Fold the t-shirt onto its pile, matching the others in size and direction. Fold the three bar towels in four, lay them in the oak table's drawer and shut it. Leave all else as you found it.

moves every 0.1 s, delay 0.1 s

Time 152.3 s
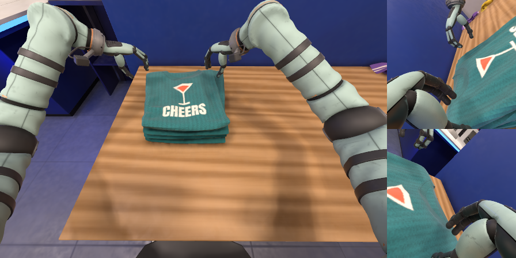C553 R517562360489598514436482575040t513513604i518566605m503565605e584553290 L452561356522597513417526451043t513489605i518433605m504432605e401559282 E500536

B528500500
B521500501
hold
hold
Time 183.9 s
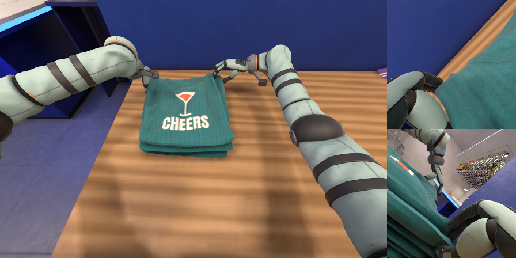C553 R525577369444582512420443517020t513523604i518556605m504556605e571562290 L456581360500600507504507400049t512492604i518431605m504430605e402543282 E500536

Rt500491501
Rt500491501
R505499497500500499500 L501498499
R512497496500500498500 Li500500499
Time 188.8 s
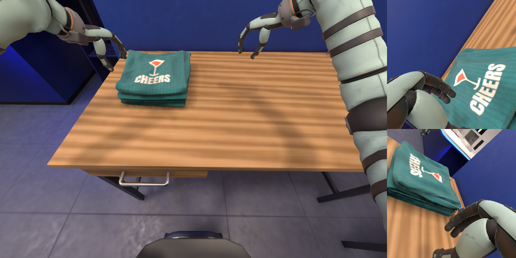C553 R543548361490599509424486563030t513518605i518560605m504560605e593546284 L440551351505599514466515407050t512492604i518429605m504430605e389532265 E500536

B464446500
B465448501
B467451501
B470455500
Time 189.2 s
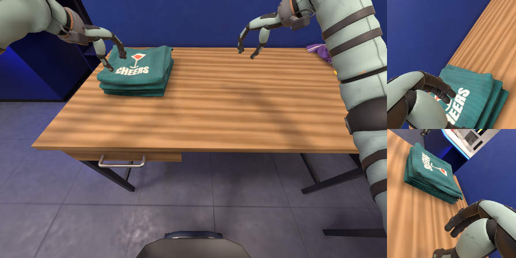C553 R543548361489599509424486563030t513518605i518560605m504560605e592546285 L440550351505599514466515407050t512492604i518429605m504430605e388532266 E500536

B474461500
B479468500
B484475500
B489484500
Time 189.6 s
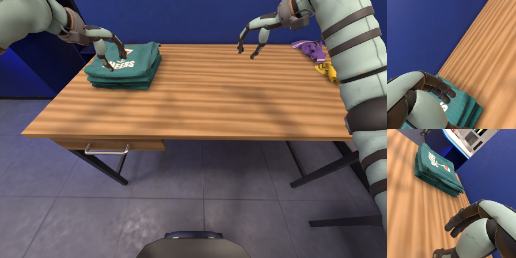C553 R543548361489599509424486563030t513518605i518560605m504560605e589546287 L440550351505599514466515407050t512492604i518429605m504430605e386532267 E500536

B495493500
hold
hold
hold
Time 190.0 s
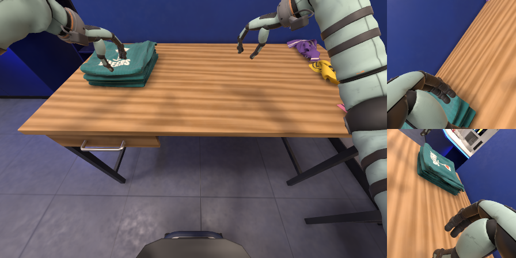C553 R543548361489599509424486563030t513518605i518560605m504560605e589546287 L440551351505599514466515407050t512492604i518429605m504430605e386532268 E500536

hold
hold
hold
hold
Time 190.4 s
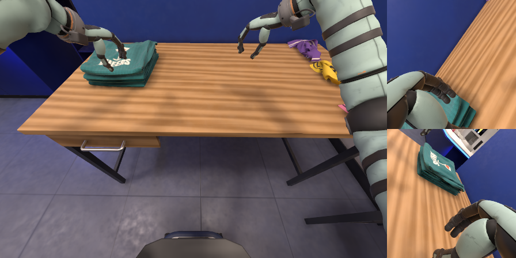C553 R543548361489599509424486563030t513518605i518560605m504560605e589546287 L440550351505599514466515407050t512492604i518429605m504430605e385532267 E500536

hold
R500493498e497494500 L500493498e503499502
R501484496501500500500e497484497 L501484496501500500500e504493500
R501475495e494474494 L501475496e506485499
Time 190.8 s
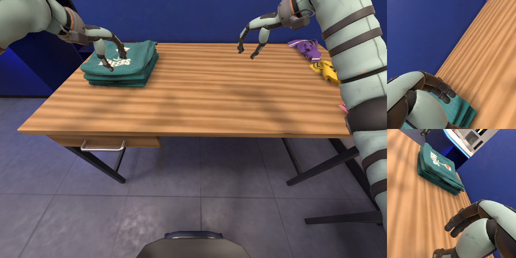C553 R543547361489599509424486563030t513518605i518560605m504560605e590544286 L440550351505599514466515407050t512492604i518429605m504430605e386531267 E500536

R501471496501500500500e491468494 L500471496501500500500e508480499
R500471497e488468495 L500472497e509480500
R500476499e488471495 L501476499e509481500
R500479500e488473495 L500479501e508482500
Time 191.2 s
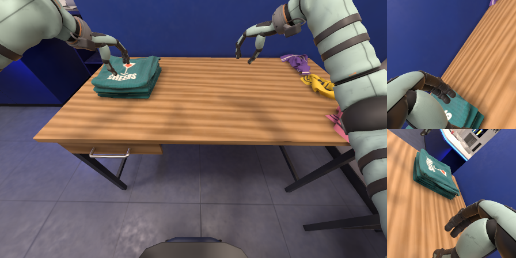C549 R543548368489599510424485563030t513518605i518560605m504560605e586543291 L440551358505599515466516407050t512492604i518429605m504430605e388535273 E500536

R500482500e488475495 L500481501e508483500
R500481500e487474496 L501481500e508483499
R501481499e487474496 L501480499e508483500
R500485499500500500500e486476496 L500484499e508485500
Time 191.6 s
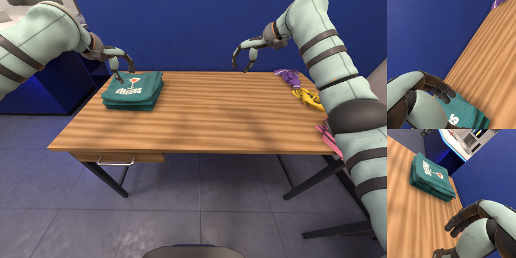C546 R543552375489599510424486563030t513518605i518560605m504560605e582544295 L440555364505599515466516407050t512492604i518429605m504430605e391539278 E500536

R500491500e487481497 L500491500499500500500e508490500
R500499500499500500500e491493499 L501499501e507499502
Re494500501
hold
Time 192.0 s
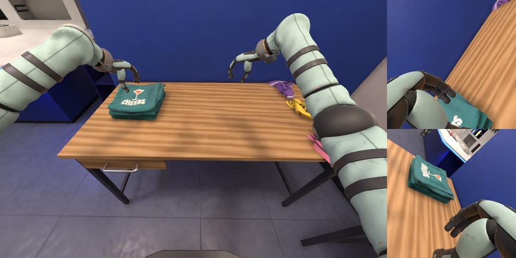C544 R543558380489599508424486563030t513518605i518560605m504560605e579548298 L440560369505599514466514407050t512492604i518429605m504430605e393544283 E500536

L500496499
hold
E504502
E522509
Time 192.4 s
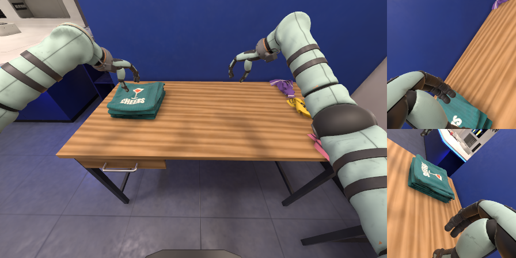C545 R543557379489599508424486563030t513518605i518560605m504560605e579547297 L440560369505599514466515407050t512492604i518429605m504430605e392544282 E500536

E545518
E560524
E552521
hold
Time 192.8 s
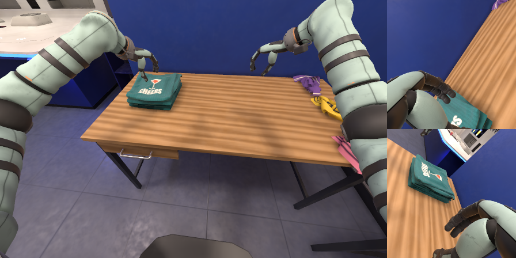C549 R571555370491599510436486576030t513518605i518560605m504560605e591546283 L468558378507599513450515415050t512492604i518429605m504430605e405542302 E511540

hold
hold
hold
hold
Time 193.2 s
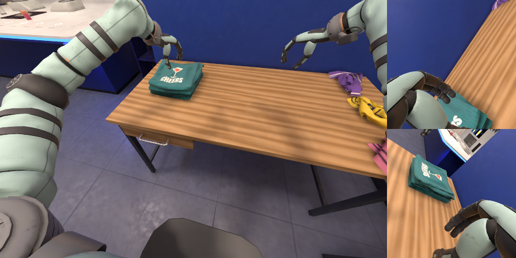C550 R581555365492599511442486580030t513518605i518560605m504560605e595545276 L479557381508599512444515419050t512492604i518429605m504430605e411541309 E515542

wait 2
B496501500
B484506499
B470511499
B459515499
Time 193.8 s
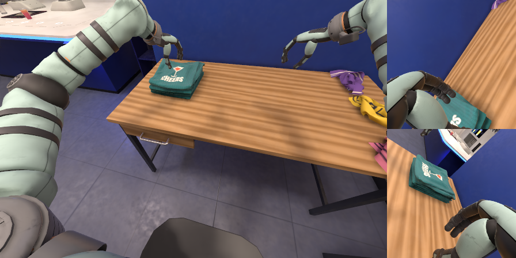C551 R581556364491599510442487581030t513518605i518560605m504560605e593545272 L479558380508599511444514419050t512492604i518429605m504430605e407541304 E515542

B455517498
B458516498
B467513499
B482507500
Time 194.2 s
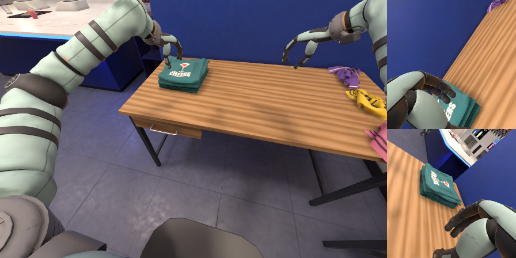C550 R582553365492599512442486580030t513518605i518560605m504560605e596545278 L480556381509599513444516419050t512492604i518429605m504430605e412542310 E515542

hold
hold
hold
hold
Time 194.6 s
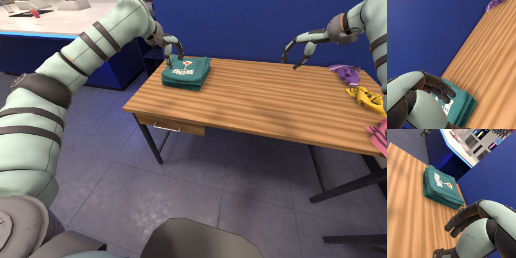C550 R582556365491599510442486581030t513518605i518560605m504560605e594545276 L480558381508599511444514419050t512492604i518429605m504430605e411541308 E515542

hold
hold
hold
hold
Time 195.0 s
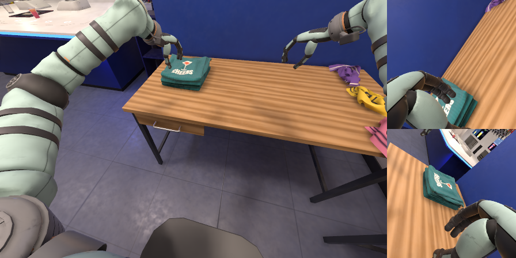C550 R582554365492599511442486580030t513518605i518560605m504560605e596545277 L479557381509599512444515419050t512492604i518429605m504430605e412541310 E515542

hold
L499499497
L492504490503499498500
L486510484506498497500
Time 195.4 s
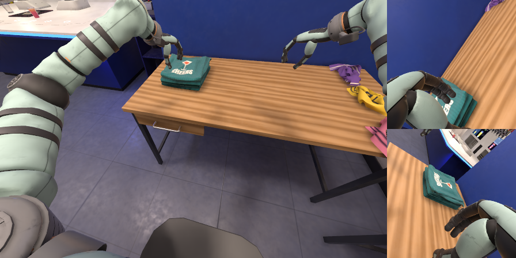C550 R581555364492599511442486580030t513518605i518560605m504560605e595545276 L479558380509599513444515419050t512492604i518429605m504430605e408542307 E515542

L482514481507497496500
L480518479508496495500
L479522478509496495500
L479525477509496494500
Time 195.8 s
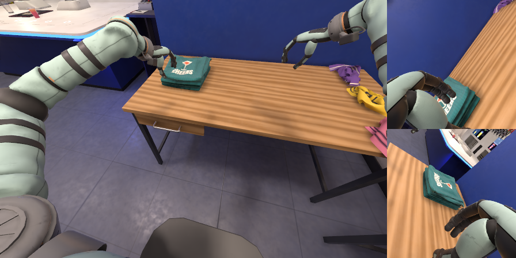C550 R581554365492599511442486580030t513518605i518560605m504560605e595545277 L471565372514596525450529418050t512492604i518429605m504430605e393547297 E515542

L479528477510496494500
L479530477511495494500
L480533479511495493500
L482536481512496493500
